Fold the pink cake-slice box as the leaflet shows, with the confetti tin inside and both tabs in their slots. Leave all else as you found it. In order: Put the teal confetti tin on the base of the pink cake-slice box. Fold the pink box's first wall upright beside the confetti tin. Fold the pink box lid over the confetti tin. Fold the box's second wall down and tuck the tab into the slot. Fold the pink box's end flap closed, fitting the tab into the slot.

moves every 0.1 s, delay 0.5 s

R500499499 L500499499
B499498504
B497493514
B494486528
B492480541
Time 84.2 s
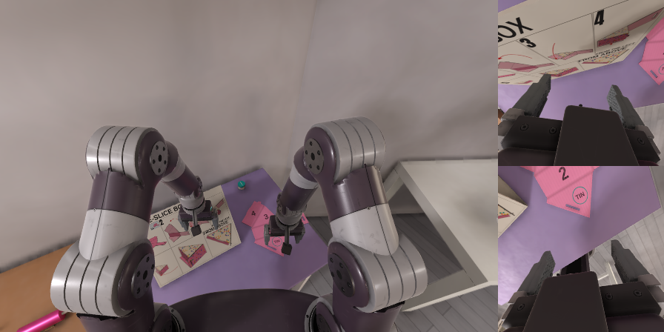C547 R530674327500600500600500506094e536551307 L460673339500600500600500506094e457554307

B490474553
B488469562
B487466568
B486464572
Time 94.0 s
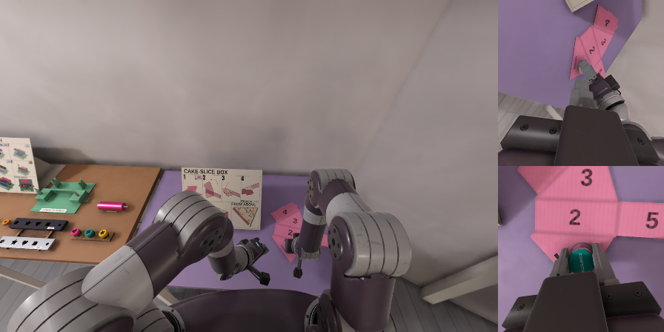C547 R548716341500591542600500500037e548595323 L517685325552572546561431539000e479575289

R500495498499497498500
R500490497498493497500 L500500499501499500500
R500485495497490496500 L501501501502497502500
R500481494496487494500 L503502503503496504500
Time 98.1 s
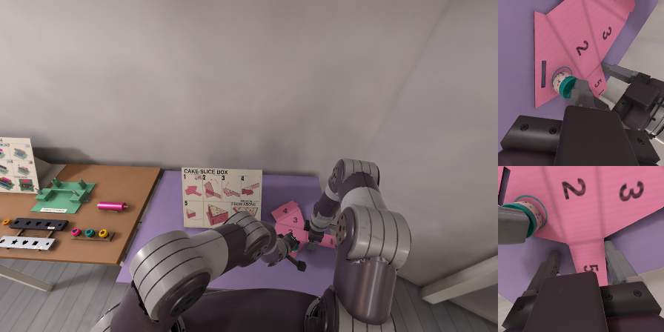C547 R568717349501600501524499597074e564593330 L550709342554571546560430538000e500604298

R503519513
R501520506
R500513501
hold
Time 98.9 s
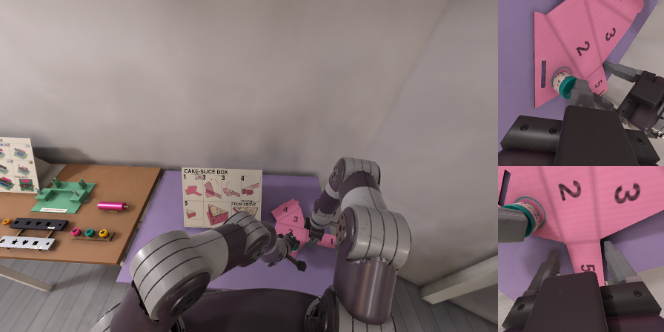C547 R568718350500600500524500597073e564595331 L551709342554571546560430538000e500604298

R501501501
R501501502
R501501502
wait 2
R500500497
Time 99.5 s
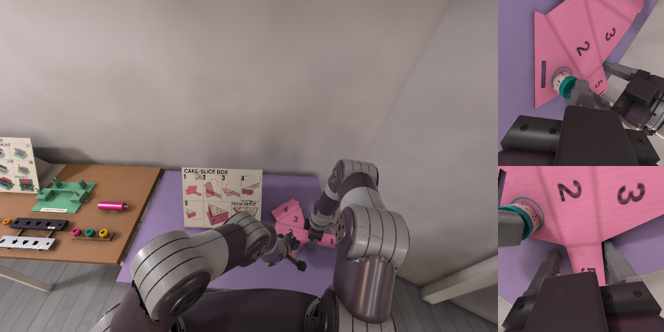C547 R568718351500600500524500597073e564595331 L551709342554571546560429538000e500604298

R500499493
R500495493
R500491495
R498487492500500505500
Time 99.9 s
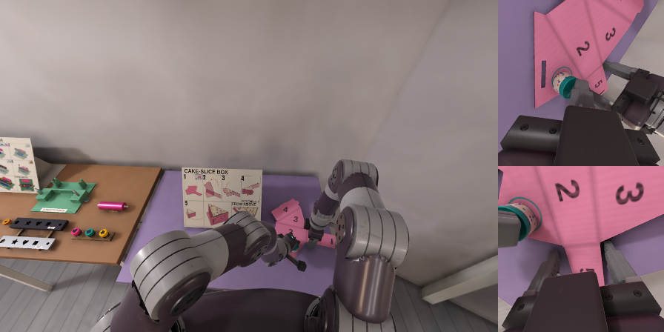C547 R569719351500600500524500597073e564595331 L551709342554571546560429538000e500604298

R496483489501500510500
R495483486502500514500
R495484485503500517500
R497488488503500515500
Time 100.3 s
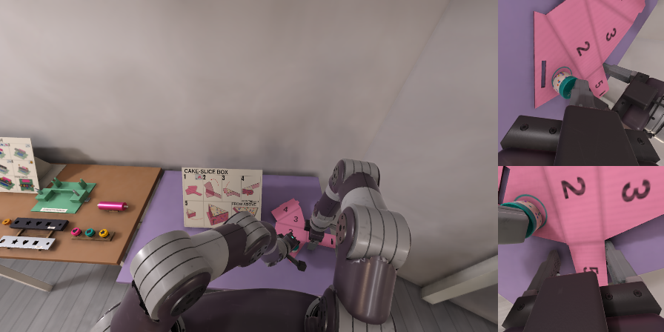C547 R568717349500600501524499597073e565593330 L551709342554571546560429538000e500604298

R499494495502500508500
R500498499
hold
R500499500500500500460
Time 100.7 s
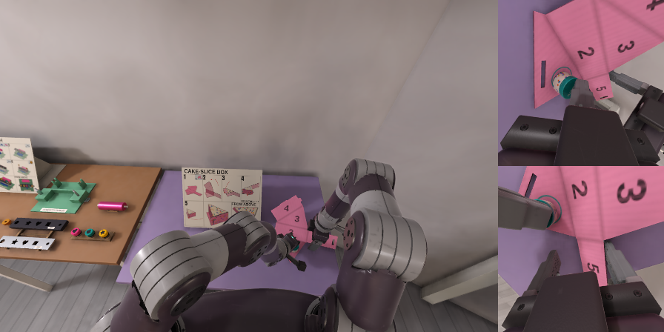C547 R567710344484599504524500597073e570588319 L551709342554570546560429538000e500604298

R500499500500500500460
R499501498499500500463
hold
R497505501500499504500
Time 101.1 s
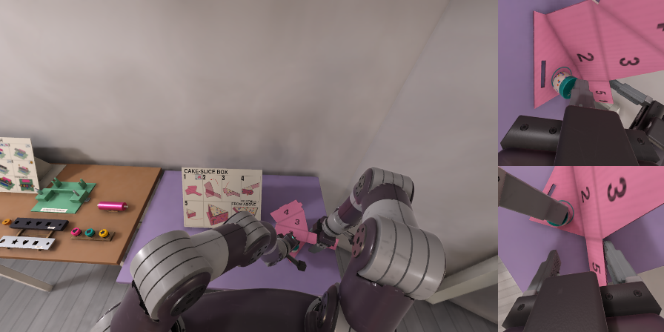C547 R566708342474596507524500597073e572588316 L551709342554570546560429538000e500604298

R493512504501500512500
R490518507502500517500
R487520508503500519500
R482523502503500517500
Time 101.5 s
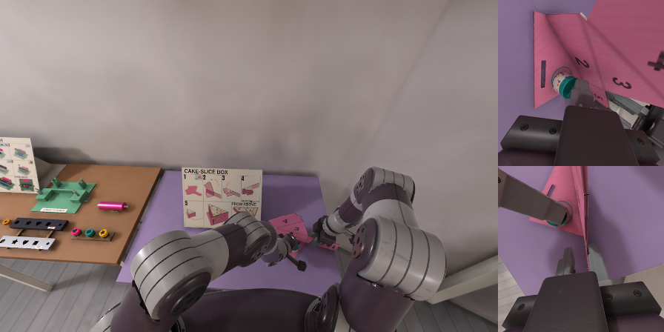C547 R566707343474596507525500597025e572587316 L551709342554570546560429538000e500604299

R480522496502499511500
R480520490499499507471
hold
R479517485
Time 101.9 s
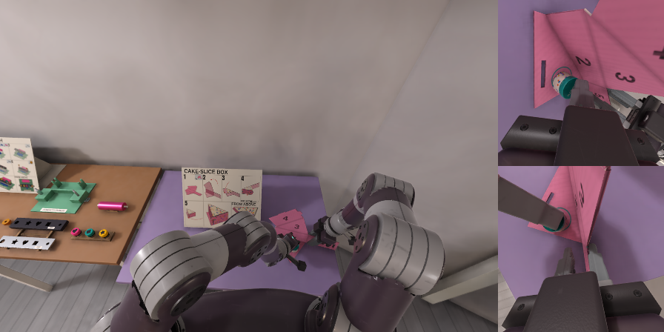C547 R565710346461591510524500597026e576594317 L551709342554570546560429538000e500604299

hold
hold
hold
hold
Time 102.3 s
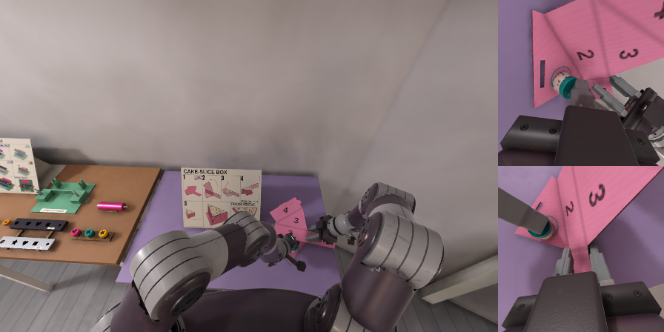C547 R564712351450585518525495597029e579601316 L550709342554571546560430538000e499604299

L493512497
L489512495
L484512492
R494513497501501501510 L484512492
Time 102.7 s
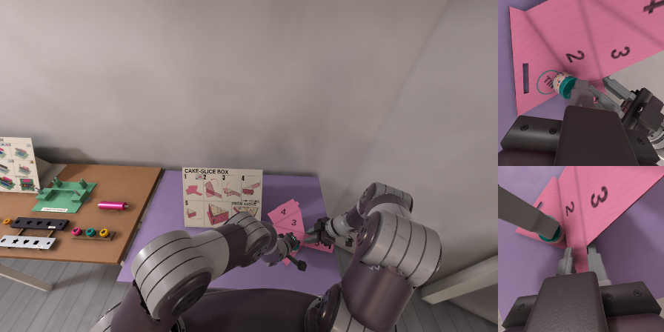C546 R562712349447584513523500597023e580601318 L551709343554570547559429538000e500605299

R498506497501502501507 L490514496
R501499497501503501500 L494515498
R501492494
R500491490 L494515498
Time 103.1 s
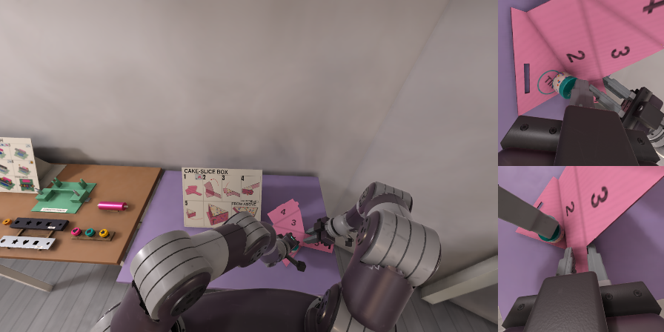C547 R562713349447584512523501597023e579602318 L549709342554570547559429538000e499604299

R499492489
R498494488
R497496488
R497497488500500500500
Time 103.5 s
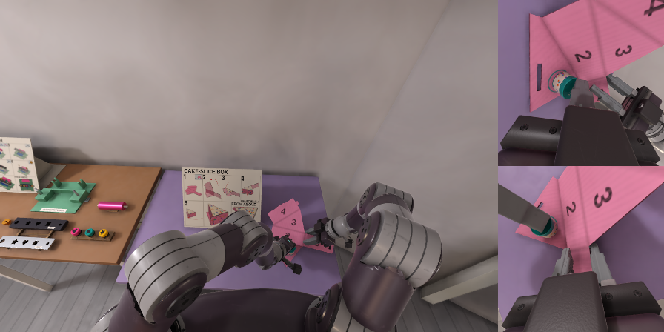C547 R562712347446583513525501597030e580600315 L547709340555570546559429538000e498603298

R498499493
hold
hold
R496508502499500500494 L493515497
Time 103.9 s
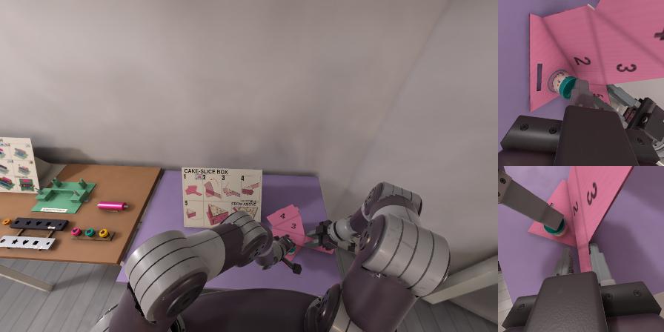C547 R561708342446583514526500597030e580596313 L547709340555570547559428538000e498604298

R492516504 L491514496
R487521503 L490514495
R482526500 L490514495
R480525497
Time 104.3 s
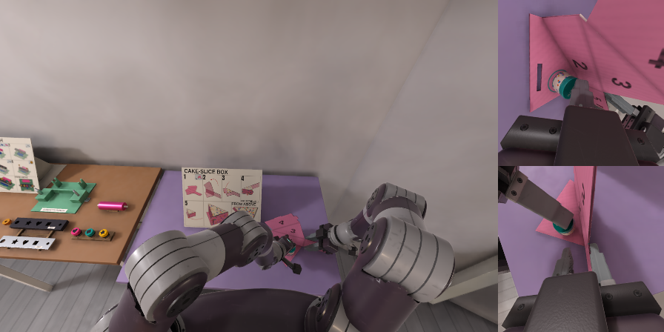C547 R560708340446583515526500597030e579595311 L547709340555570547559428538000e498604298

R491514503499500500490
R492513503500500501490
R492513503500500501490
hold
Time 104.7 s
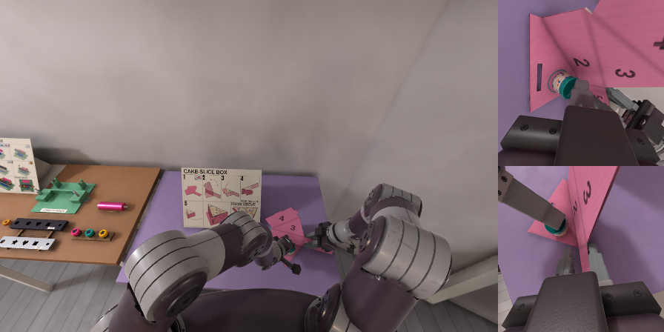C547 R560710343448583517527497596026e578597313 L546709340555569547559428538000e497604298

hold
L491513496
R492512502 L486513493
R494509502 L481514491
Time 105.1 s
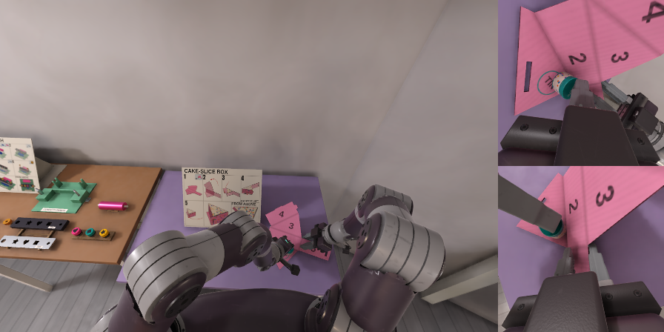C546 R557713344446583513526501596026e578601316 L545709340554570547559429538000e498603299

R496506501503500500536 L483514493
R500501501503505500500 L488514495
R505495502502510500500 L493515496
R505493500501508500500
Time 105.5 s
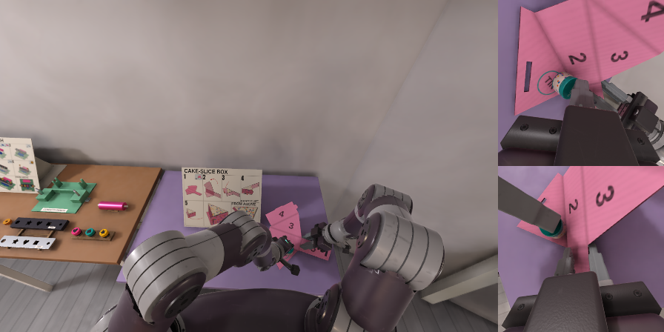C546 R557713343446583512526503596026e577601316 L543709339554570547559429538000e496603299

hold
hold
hold
R494508501500502500500
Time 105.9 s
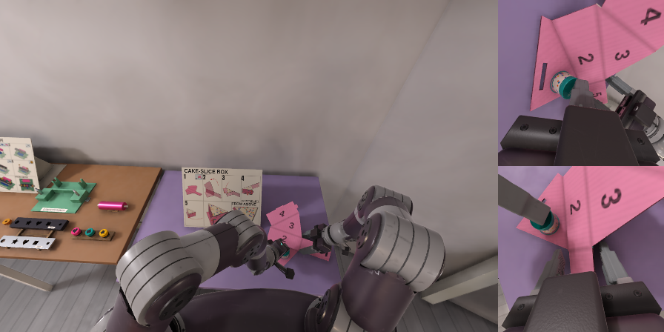C547 R558713342447583517531501595062e578599312 L540709336555569547559428538000e496602297

R489515501500504500500
R491511499
R495503496
R497496494
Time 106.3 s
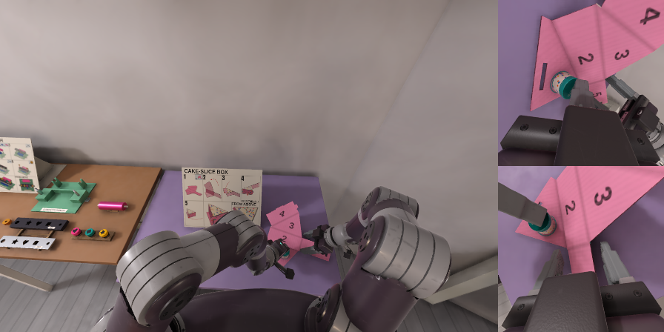C547 R559712342448583520536500593062e578599312 L540709336555569547559428538000e496602298

R497492493
R496492491500501500500
R496492490500501500490
R496494491
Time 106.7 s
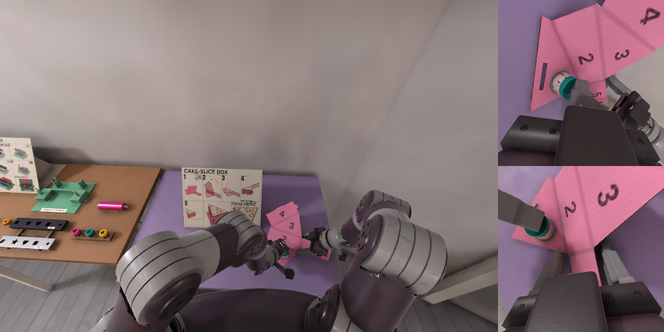C547 R555716342449583522539500592062e576602312 L540709336555569547559428538000e496602297

R496497491499500501489
R497499494
R498500496499499500490
R499500498
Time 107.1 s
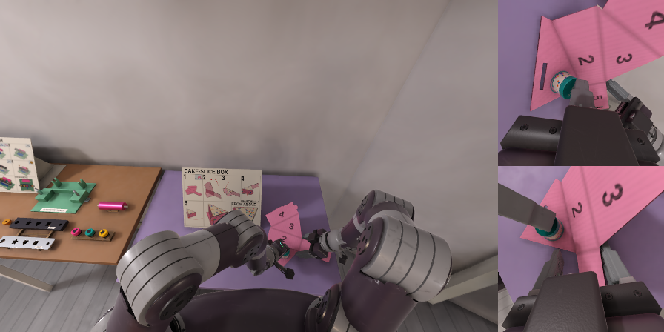C547 R554713339449583523540499592063e575599310 L540709337555569547559428538000e496602298

R499500501499500500492
R500500502
R500501502
R499501502
